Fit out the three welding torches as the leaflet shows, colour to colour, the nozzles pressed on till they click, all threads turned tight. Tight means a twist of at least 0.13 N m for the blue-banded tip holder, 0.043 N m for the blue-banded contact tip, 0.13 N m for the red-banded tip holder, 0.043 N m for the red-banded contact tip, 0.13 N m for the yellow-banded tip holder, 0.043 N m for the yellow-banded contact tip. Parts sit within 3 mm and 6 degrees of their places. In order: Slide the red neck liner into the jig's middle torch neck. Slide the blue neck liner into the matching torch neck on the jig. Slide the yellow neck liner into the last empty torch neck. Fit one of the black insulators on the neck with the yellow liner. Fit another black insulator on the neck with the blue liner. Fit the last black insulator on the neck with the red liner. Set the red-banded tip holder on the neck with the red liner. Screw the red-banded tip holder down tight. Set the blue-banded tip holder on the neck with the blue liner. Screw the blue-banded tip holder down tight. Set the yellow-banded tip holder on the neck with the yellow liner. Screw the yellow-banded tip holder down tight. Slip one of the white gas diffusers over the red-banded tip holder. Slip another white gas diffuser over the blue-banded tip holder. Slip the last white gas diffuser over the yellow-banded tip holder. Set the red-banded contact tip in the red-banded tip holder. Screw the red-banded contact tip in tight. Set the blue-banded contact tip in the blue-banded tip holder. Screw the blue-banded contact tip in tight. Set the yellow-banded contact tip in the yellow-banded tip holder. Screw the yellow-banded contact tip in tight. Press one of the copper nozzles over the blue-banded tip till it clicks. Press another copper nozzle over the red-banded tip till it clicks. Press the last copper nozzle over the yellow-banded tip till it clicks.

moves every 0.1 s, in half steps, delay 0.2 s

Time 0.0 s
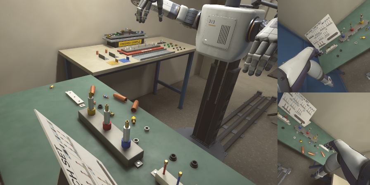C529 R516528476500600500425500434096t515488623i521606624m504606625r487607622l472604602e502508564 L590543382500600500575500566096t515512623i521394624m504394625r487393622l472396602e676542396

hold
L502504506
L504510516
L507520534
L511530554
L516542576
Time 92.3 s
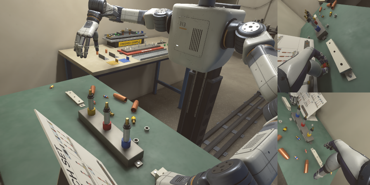C529 R448568467500600500468500405096t515488623i521606624m504606625r487607622l472604602e467536570 L528618320495600495571500429013t514469625i524442626m506440625r490459557l479460552e606563354

L481398534486504512500m500508497r500498499l500499499
L467414557478508522500e544480495
L454438581473512533500
L442454599467514541500
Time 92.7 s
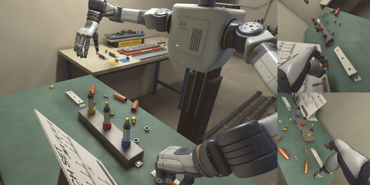C529 R447568467500600500468500405096t515488623i521606624m504606625r487607622l472604602e467536570 L526598323491599490570499428013t515469625i524442626m506440625r490458556l478459551e611557352

L434466609463516547500
L432468613463516549500
L432468611463516551500
L432470611465516551500e502526510
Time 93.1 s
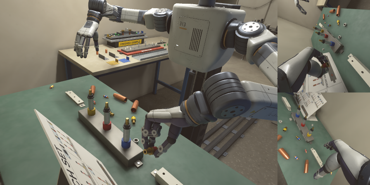C529 R448568467500600500468500405096t515488623i521606624m504606625r487607622l472604602e467536570 L514587341464589470563499422013t515469625i525442626m507440626r490457556l478458550e621558353

L430472611465518553500
L430472609467518555500
L430474607469516555500
L432478605471516557500
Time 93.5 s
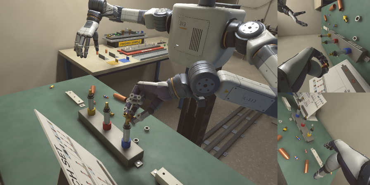C529 R448568467500600500468500405096t515488623i521606624m504606625r487607622l472604602e467536570 L499579363434561457554499416013t515469625i525442626m507440626r490457556l478458550e621564355

L440498589473516555500
L451522575475516553500
L467544549479512544500
L483554526485510536500
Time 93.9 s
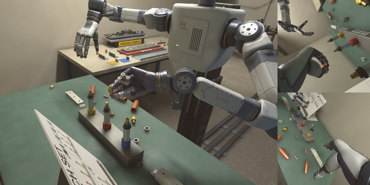C529 R447568467500600500468500405096t515488623i521606624m504606625r487607622l472604602e467536570 L484574384412522457544500410013t515469625i525442626m507440626r490457556l478458550e613579362

L494548510490506524500
L500532502494504512500
L500516500
hold
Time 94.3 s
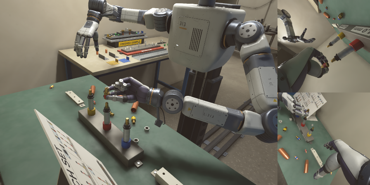C529 R448568467500600500468500405096t515488623i521606624m504606625r487607622l472604602e467536570 L479582391408494462538500407013t515469625i525442626m507440626r490457556l478458550e612586368

hold
hold
hold
L500500500504500500500
L500500500506500500500
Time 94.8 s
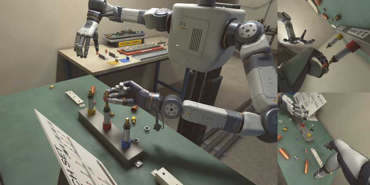C529 R448568467500600500468500405096t515488623i521606624m504606625r487607622l472604602e467536570 L479584391407492463537500407013t515469625i525442626m507440626r490457556l478458550e613586367

L498500500510500502500
L498502500512500502500
L500506500510500500500
L500508500506500500500
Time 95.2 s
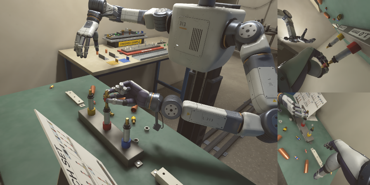C529 R448568467500600500468500405096t515488623i521606624m504606625r487607622l472604602e467536570 L479584391407493463537505407013t515469625i525442626m507440626r490457556l478458550e613586368

L500512500
L500516500
L500518500
L500516502
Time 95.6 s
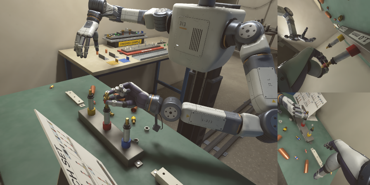C529 R448568467500600500468500405096t515488623i521606624m504606625r487607622l472604602e467536570 L479587391407495463537509407013t515469625i525442626m507440626r490457556l478458550e613587368

L500514502
L500510500
hold
Lt504481493
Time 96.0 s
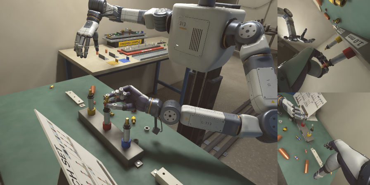C529 R448568467500600500468500405096t515488623i521606624m504606625r487607622l472604602e467536570 L479590391407494463537508407013t515469625i525442626m507440626r490457556l478458550e613588369

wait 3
Lt502490497i499505498m500504498
Lt500500501i500501500m500501500
Lt500502500i500498500m500498500
Lt500504500i500496500m500496500
Lt501507499i500488499m500491499r500501502l500501501
Li499490500r500504504l501502505
Lt500502500i499494500m500495500r500501505l500501504
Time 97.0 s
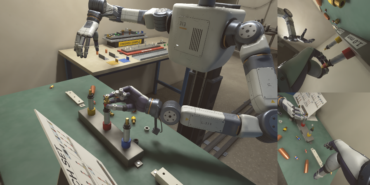C529 R448568467500600500468500405096t515488623i521606624m504606625r487607622l472604602e467536570 L479590391407494463537508407018t514472625i525440626m507438626r490457556l478458550e613588369

Lt500499500r500501503l501502504
Lr500500506l500501504
Ll501501504
Lr500501505l500500504
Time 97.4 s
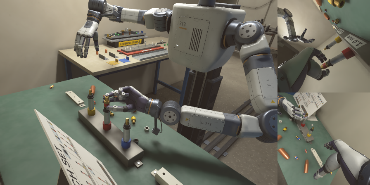C529 R448568467500600500468500405096t515488623i521606624m504606625r487607622l472604602e467536570 L479590391407495463537508407031t515477624i524431626m507430625r490459560l478460555e613588369

Lr500500502
hold
hold
Le502512508
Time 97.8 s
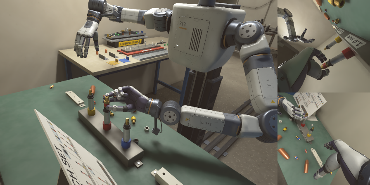C529 R448568467500600500468500405096t515488623i521606624m504606625r487607622l472604602e467536570 L479590391407494463537508407030t515476624i524431626m507430625r490460566l478461560e613588369

hold
Le502514512
hold
hold
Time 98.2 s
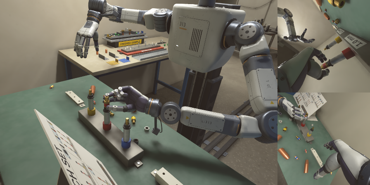C529 R448568467500600500468500405096t515488623i521606624m504606625r487607622l472604602e467536570 L479590391407495463537509407030t515476624i524431626m507430625r490460566l478461560e613589370

Le502508508
hold
hold
Le500510510
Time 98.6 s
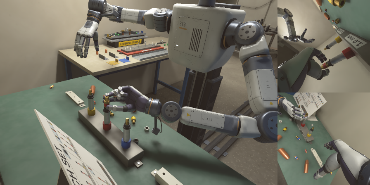C529 R448568467500600500468500405096t515488623i521606624m504606625r487607622l472604602e467536570 L479590391407494463537508407030t515476624i524431626m507430625r490460566l478461560e613591371

hold
hold
Le502510510
L500494500
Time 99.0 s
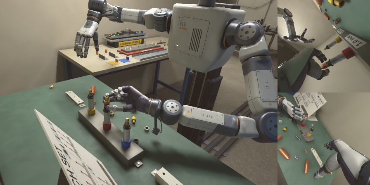C529 R448568467500600500468500405096t515488623i521606624m504606625r487607622l472604602e467536570 L479590391407494463537508407030t515476624i524431626m507430625r490460566l478461560e613593373

L500488500
L500476500
L500466500502498498500
L500458502502492496500
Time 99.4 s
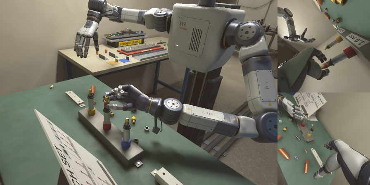C529 R448568467500600500468500405096t515488623i521606624m504606625r487607622l472604602e467536570 L479588391407494463537509407030t515476624i524431626m507430625r490460566l478461560e613593373

L498458502504484494500
L496468504506472488500
L496478506510460484500
L496488506512452480500
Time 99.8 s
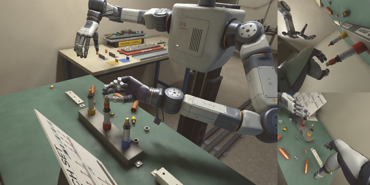C529 R448568467500600500468500405096t515488623i521606624m504606625r487607622l472604602e467536570 L479580391411498455544509411030t515476624i524431626m507430625r490460566l478461560e611586367

L494494506516446478500
L492496506518444480500
L492496506522444482500
L492494504524442484500e397528554
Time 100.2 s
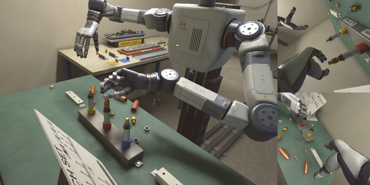C529 R448568467500600500468500405096t515488623i521606624m504606625r487607622l472604602e467536570 L479579391432515428573508432030t515476624i524431626m507431625r490460566l478461560e600581364

L492494504524442486500
L492494504526442487500
L492494502526442489500e401502564
L490494498526440493500e405490560
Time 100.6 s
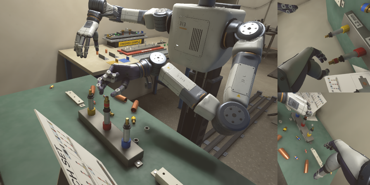C529 R448568467500600500468500405096t515488623i521606624m504606625r487607622l472604602e467536570 L479578391466533412594507466030t515476624i524431626m507431625r490460566l478461560e580587374

L490494496526440497500
L490496496528442501500
L492494498528442503500e433478553
L492494496528442505500e437462539
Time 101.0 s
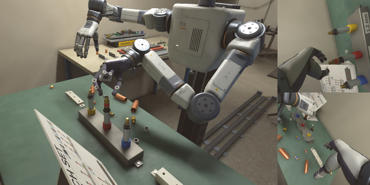C529 R447568467500600500468500405096t515488623i521606624m504606625r487607622l472604602e467536570 L478578391504551414600506508030t515476624i524431626m507431625r490460566l478461560e562586387

L492492494526442509500e445492573
L492494492524444512500e456522615
L498502498518458508500e470524607
L500500500508478504500
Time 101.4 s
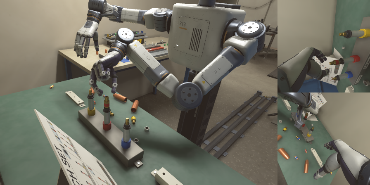C529 R448568467500600500468500405096t515488623i521606624m504606625r487607622l472604602e467536570 L478577391532567433588505548030t515476624i524431626m507431625r490460566l478461560e549582398

hold
hold
hold
hold
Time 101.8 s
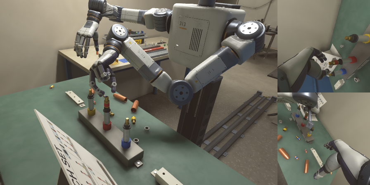C529 R448568467500600500468500405096t515488623i521606624m504606625r487607622l472604602e467536570 L478577391539572443580504560030t515476624i524431626m507431625r490460566l478461560e545585412

hold
hold
hold
L500500498504500504500
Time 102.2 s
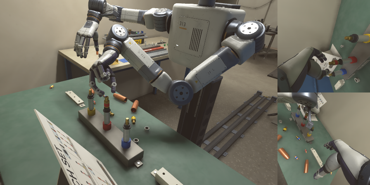C529 R447568467500600500468500405096t515488623i521606624m504606625r487607622l472604602e467536570 L478577391539572443580504560030t515476624i524431626m507431625r490460566l478461560e545585412

L500498498512500508500
L502496496522500516500e504504496
L504494494532500521500e506504490
L504492492541498527500e510504482
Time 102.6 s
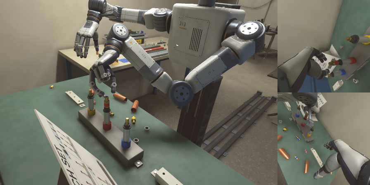C529 R447568467500600500468500405096t515488623i521606624m504606625r487607622l472604602e467536570 L478577391537576447580504560030t515476624i524431626m507431625r490460566l478461560e545585412

L504492492547498531500e513502474
L506492492547498533500e519506466
L506496490545498533500e525510465
L504500492539498529500e525514471
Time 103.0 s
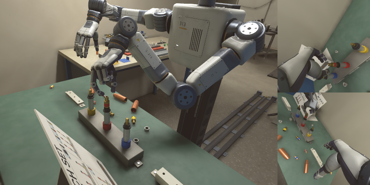C529 R447568467500600500468500405096t515488623i521606624m504606625r487607622l472604602e467536570 L478577391520594472579502562030t515476624i524431626m507431625r490460566l478461560e547586409

L504504494532498523500e524514478
L502506496520498514500e520510482
L500506498510498508500
L500504500e508502492
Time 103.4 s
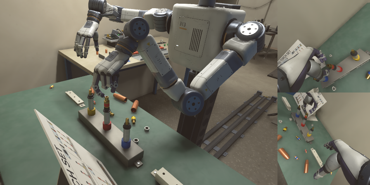C529 R448568467500600500468500405096t515488623i521606624m504606625r487607622l472604602e467536570 L478577390502600497577501563030t515476624i524431626m507431625r490460566l478461560e552589403

hold
L500500500
hold
hold
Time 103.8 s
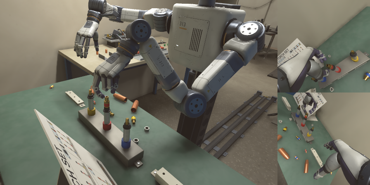C529 R448568467500600500468500405096t515488623i521606624m504606625r487607622l472604602e467536570 L478578390500600499577501564030t515476624i524431626m507431625r490460566l478461560e554589401

L500506500t500499500i500502500m499501500
L500512500502500500500t500493499i500505499m499504499r500500499l501500499e510502488
L500522500t500498500i500502500m500501500r500501500l501500500e518502476
L500528500t500492499i499505499m500504499r500500499l500500498e521502470
L500534502500502498500t500499500i500501500m500501500r500500501l500500501e523504472
L500532502t501493499i500505499m500504499r500499498l500500499e523502472
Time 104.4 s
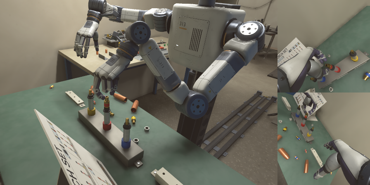C529 R448568467500600500468500405096t515488623i521606624m504606625r487607622l472604602e467536570 L478580390500600500577500564023t515472624i524434625m506433625r490460566l479461559e556589398

L500524500t500503501i501498501m500500501r500500501l500500501e520500478
L500516498e514498482
Le508498490
L500502500i500499500
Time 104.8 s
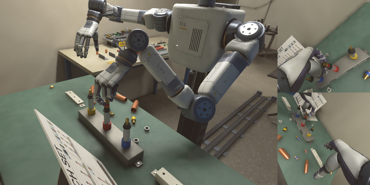C529 R447568467500600500468500405096t515488623i521606624m504606625r487607622l472604602e467536570 L478586390501600500578500563017t516468623i524437625m506436625r490459565l479461559e560590393

hold
hold
Lt500495500i500506500m500506500e502498494
Le504494486
L500500500500502500500t500495500i500507500m500506500
